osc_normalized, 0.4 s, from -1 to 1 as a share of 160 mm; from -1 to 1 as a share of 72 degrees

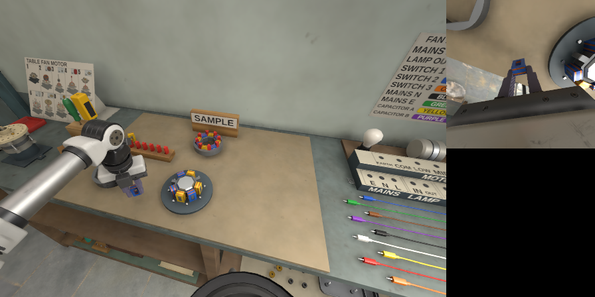R 504 367 69, 0 1 -100, 61 -79 -1, 24. Base. Head 14 43. Camera 251 20 551, 71 18 -68, 24 -97 0

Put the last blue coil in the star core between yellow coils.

[0.155, -0.227, 0.476, -0.001, -0.006, 0.358, 0.70, 0.000, 0.000, 0.000, 0.000, 0.000]
